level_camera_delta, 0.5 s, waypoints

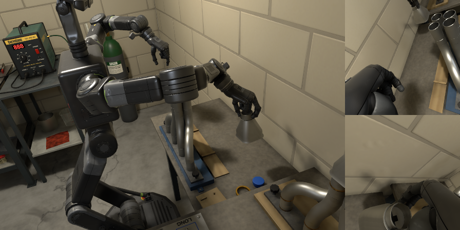R 214 584 867, 11 99 -4, 89 -11 -44, 38, tips 15 20 124, 23 74 126, 5 72 125, -10 43 56, -22 42 51. L -121 493 1287, 0 100 3, -89 -1 45, 31, tips 15 -15 124, 15 -78 125, 6 -44 74, -10 -40 66, -22 -39 60. Base. Camera 876, -7 53 84, 99 13 0

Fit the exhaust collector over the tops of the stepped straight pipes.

R375375577500495501485t504538485i498479494m500482493r500500500l501499501 L500500500500500500501t500501500i500500500m500500500r500500500l500500500 B500500500
